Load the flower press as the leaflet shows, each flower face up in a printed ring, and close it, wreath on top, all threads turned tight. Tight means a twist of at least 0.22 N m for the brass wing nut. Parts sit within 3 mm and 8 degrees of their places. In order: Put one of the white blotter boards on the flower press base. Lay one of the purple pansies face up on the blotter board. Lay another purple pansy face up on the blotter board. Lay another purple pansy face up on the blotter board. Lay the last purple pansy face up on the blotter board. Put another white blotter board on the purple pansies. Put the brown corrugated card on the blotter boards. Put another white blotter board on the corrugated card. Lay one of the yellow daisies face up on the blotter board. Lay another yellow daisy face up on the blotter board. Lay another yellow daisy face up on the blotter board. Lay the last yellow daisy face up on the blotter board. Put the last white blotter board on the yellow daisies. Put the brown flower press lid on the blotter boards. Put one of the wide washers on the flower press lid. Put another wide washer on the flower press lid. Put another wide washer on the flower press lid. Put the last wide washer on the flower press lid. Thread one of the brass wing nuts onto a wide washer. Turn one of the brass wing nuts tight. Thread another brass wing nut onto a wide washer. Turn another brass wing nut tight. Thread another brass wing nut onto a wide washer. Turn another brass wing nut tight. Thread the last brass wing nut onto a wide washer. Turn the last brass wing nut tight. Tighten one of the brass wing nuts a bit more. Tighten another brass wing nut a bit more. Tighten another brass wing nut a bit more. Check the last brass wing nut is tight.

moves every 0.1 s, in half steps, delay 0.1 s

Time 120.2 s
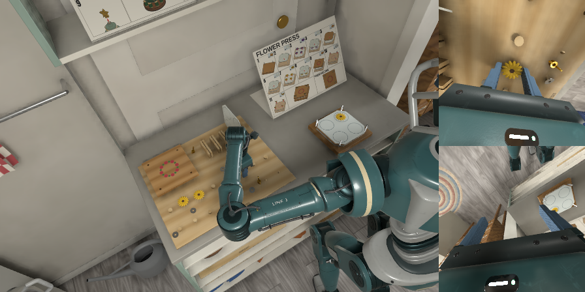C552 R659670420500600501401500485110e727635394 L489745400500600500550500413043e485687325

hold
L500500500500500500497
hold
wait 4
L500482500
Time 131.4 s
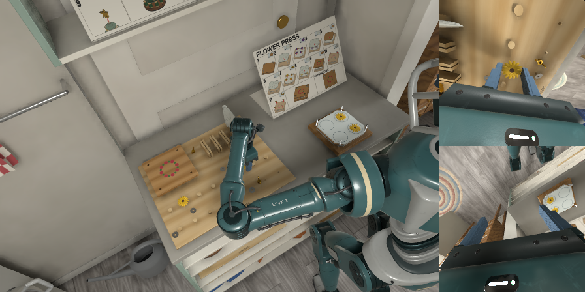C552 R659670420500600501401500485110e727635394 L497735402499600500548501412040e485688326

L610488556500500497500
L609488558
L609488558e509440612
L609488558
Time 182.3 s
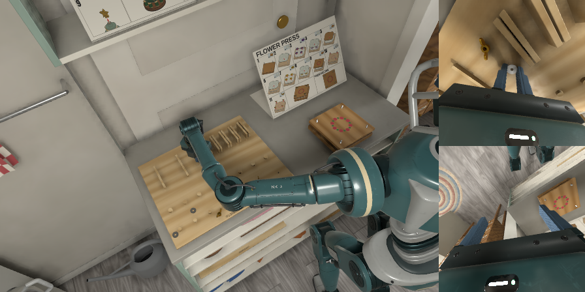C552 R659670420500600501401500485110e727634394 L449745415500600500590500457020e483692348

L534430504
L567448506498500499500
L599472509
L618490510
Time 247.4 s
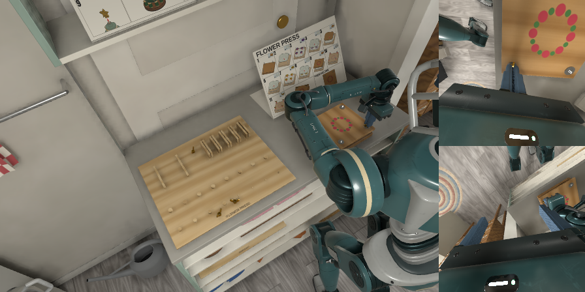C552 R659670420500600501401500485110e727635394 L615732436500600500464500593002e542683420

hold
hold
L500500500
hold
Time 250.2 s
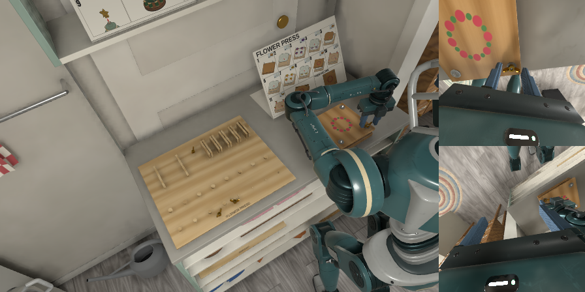C552 R659670420500600501401500485110e727635393 L615732435500600500597500526041e542683420

L500500500500382500483
L500500500500382500500
L500500500500390500464
L500500500500430500500
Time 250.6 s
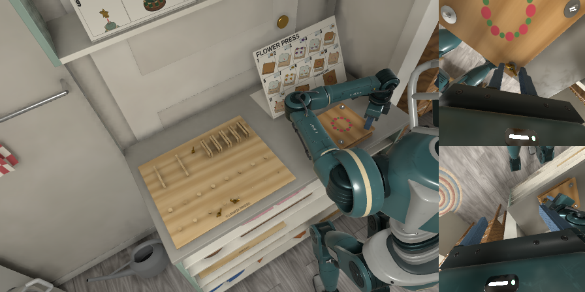C552 R659670420500600501401500485110e727635393 L615732435500600500542500591027e541683420

hold
hold
L500500500498500499500
hold
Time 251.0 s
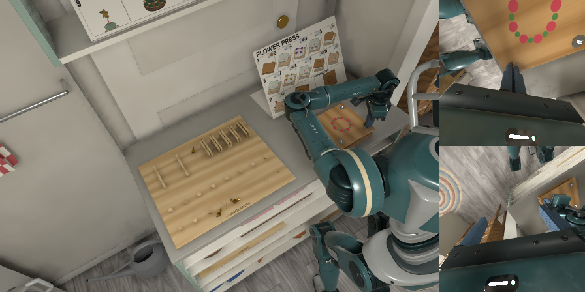C552 R659670420500600501401500485110e727635393 L615732435500600500512500599003e541683420

L500500500500508500500
L500500500500550500500
L500500500500594500500
L500502500500614500500
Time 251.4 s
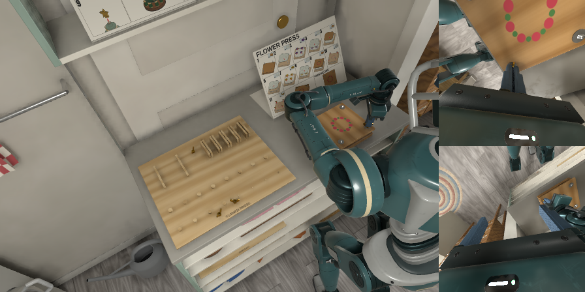C552 R659670420500600501401500485110e727635393 L615732435500600500527500596002e541683420

L502502501500618500500
L502502501501618498500
L502502501501620498500
L502502501501618498500
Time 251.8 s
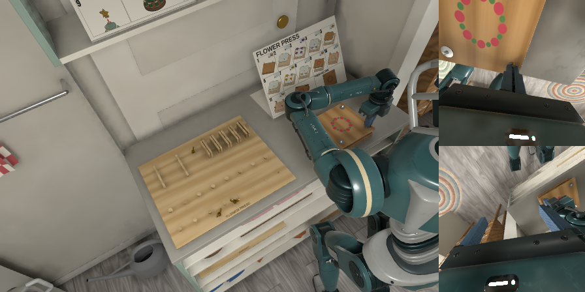C552 R659670420500600501401500485110e727635393 L615732435500600500591501540002e542683420

L502502501501618498500
L502502501501618498500
L502502501501618498500
L502502501501618498500
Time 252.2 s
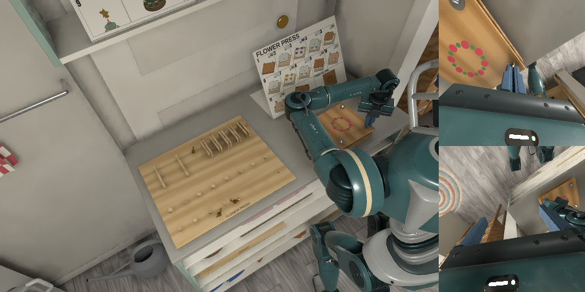C552 R659670420500600501401500485110e727635393 L615732435499600500589501455002e542683420

L502502501501618498500
L503502502501618498500
L504502501501620498500
L503502500500618497500
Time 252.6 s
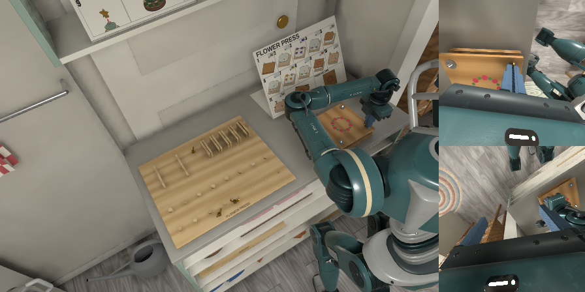C552 R659670420500600501401500485110e727635394 L615732435499600500532500405002e542683420

L503502500500618497500
L503502500500618497500
L503502500500618497500
L503502500498618499500
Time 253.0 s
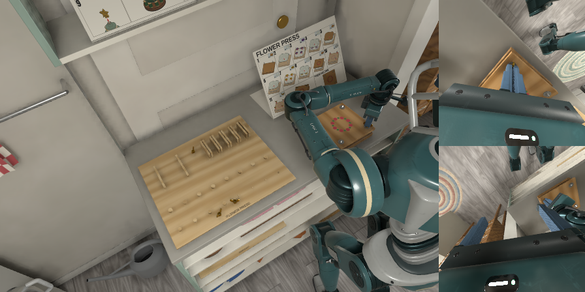C552 R659670420500600501401500485110e727635394 L615733436500600501437500423002e541683420

L503502500498618499500
L503502500498618499500
L503502500498618499500
L501502498498618499500
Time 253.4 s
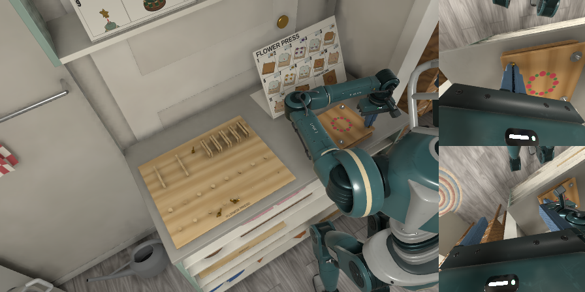C552 R659670420500600501401500485110e727635393 L615733436500600500400500500002e541683420

L501502498498618499500
L501502498500618500500
L501502498500610500500
L501502498500570500500
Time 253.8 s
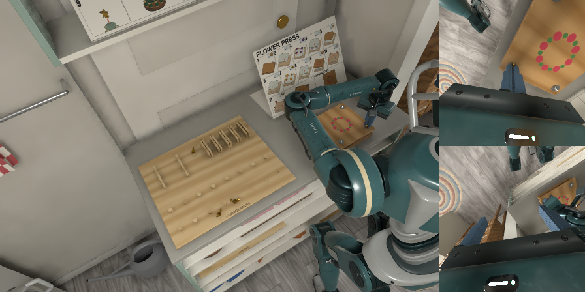C552 R659670420500600501401500485110e727635394 L615733436500600500429500571002e541683420

hold
hold
hold
L500502500500500500514
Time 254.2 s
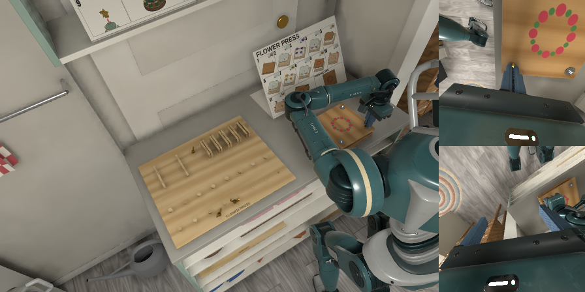C552 R659670420500600501401500485110e727635394 L615733436500600500464500593002e542683420

hold
hold
hold
L499492502
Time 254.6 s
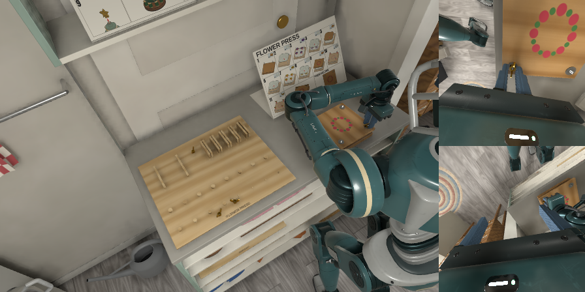C552 R659670420500600501401500485110e727635393 L615733435500600500464500593016e542683420

L500474500
L474472491500486500508
L429488479500462500500
L394502469498444499500
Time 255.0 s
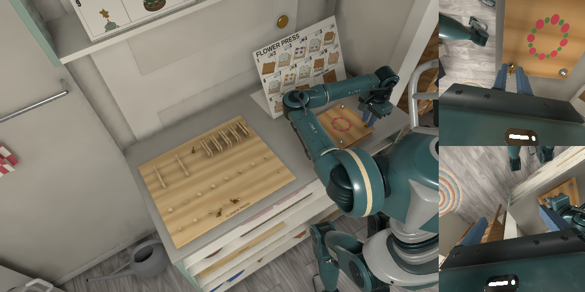C552 R659670420500600501401500485110e727635393 L613729435500600500461500592020e540681420

L386506463498438499500
L387506462499438502500e394496439
L387504462499438502500
L389504463500436500500
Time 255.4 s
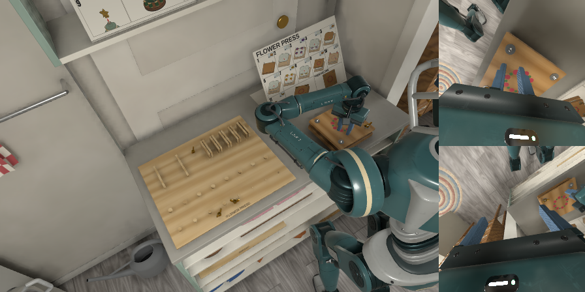C552 R659670420500600501401500485110e727634394 L586730426500600500421500562024e517681409

L393506464500438500500
L396506460499438502500
L397506459497438500500
L400506458497438500500
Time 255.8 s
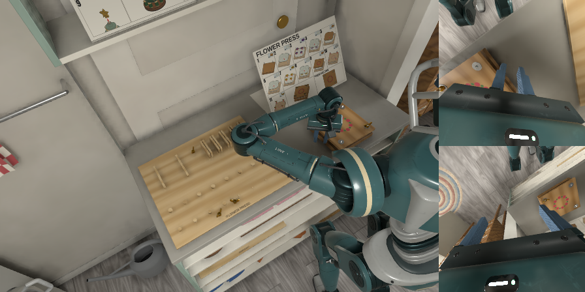C552 R659670420500600500401500485110e727634394 L563731418500600501402500519024e497682389

L401506457499440502500
L395506450500438500500
L392506445500440500500
L388506440499440502500
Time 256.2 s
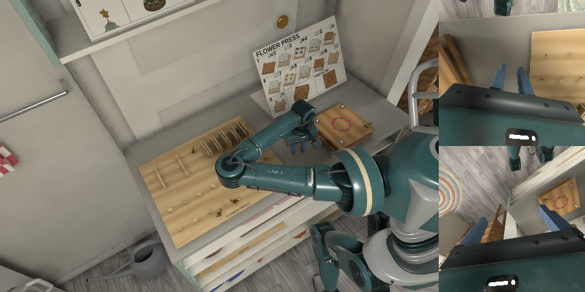C552 R659670420500600500401500485110e727634394 L540732407501600501404501473024e484682362

L390506437499438502500
L394506435500438500500
L398504433500440500500e529496366
L401504432499440502500e539498383
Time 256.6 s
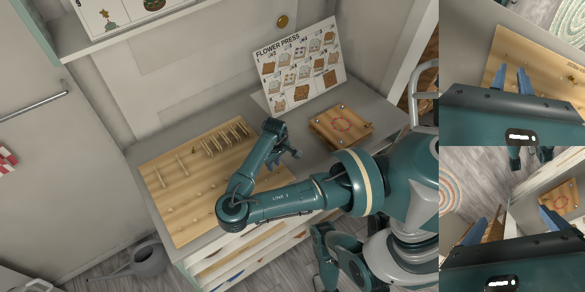C552 R659670420500600500401500485110e727634394 L516733393500600501427501432024e484680328

L404506432500440500500e546496398
L407506431498440499500
L405506430497438500500
L412510437499444502500
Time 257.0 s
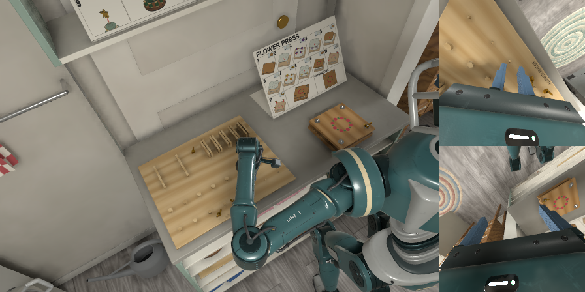C552 R659670420500600500401500485110e727634394 L495734378501600500465501406024e494679304

L428520449499456502500e528502461
L454522468500472500500
L479512488500486500500
hold
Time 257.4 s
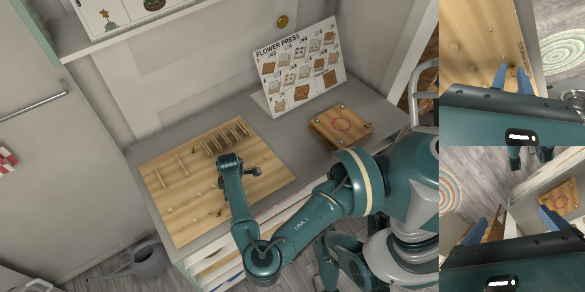C552 R659670420500600501401500485110e727634394 L483738368501600500492501400024e500678295

L500500500
hold
hold
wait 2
L500512500502500501488
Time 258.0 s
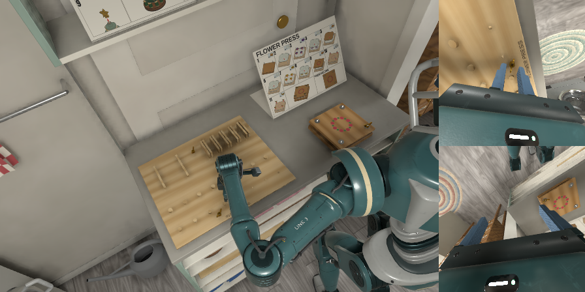C552 R659670420500600501401500485110e727634394 L482738368500600500494500400024e501678295

L500524500502502501500
L500526500
L500520500
L500512500
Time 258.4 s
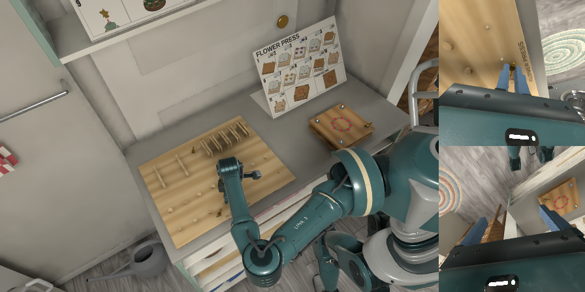C552 R659670420500600501401500485110e727634394 L482743368500600501493501400012e501678295

hold
hold
L500502500500500500488
hold
hold
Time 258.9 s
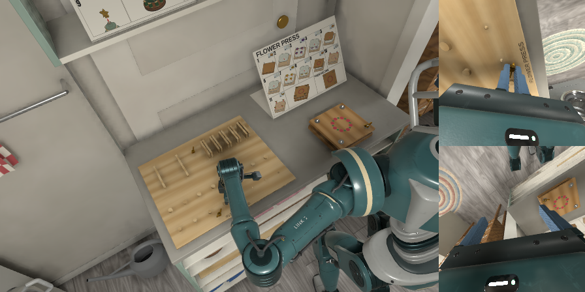C552 R659670420500600501401500485110e727634394 L482743368500600501493501400011e500678295

hold
hold
hold
L500472500
L507448505500494500500
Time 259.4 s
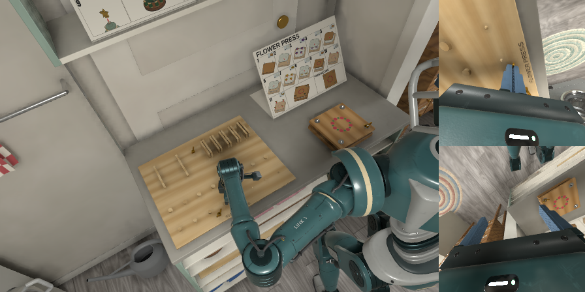C552 R659670420500600501401500485110e727634394 L482743368500600501493501400002e500678295

L534456529498464499500e486504517
L564480555498430499500e468506541
L576490569498416499500e458504559
L577490567498414499500e456504572
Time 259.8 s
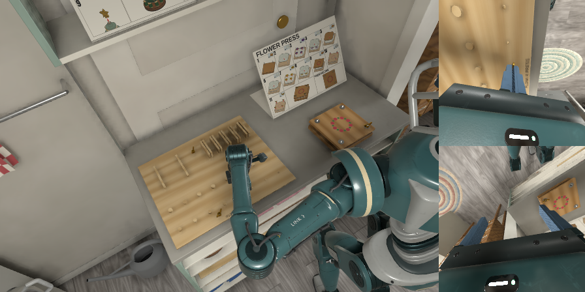C552 R659670420500600501401500485110e727634394 L489735374499600500520500402002e497678299

L577490567498412499500e456506579
L577492567500410500500e459508589
L574492565500410500500
L574490565501408498500
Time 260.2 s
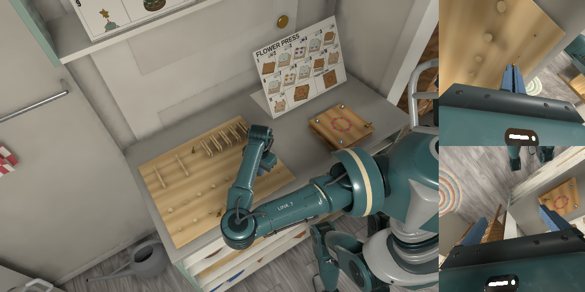C552 R659670420500600501401500485110e727634394 L508733391499600499581501442002e488679317

L575492563500408497500
L577492567498406499500
L581490572500406500500
L591488582500406500500
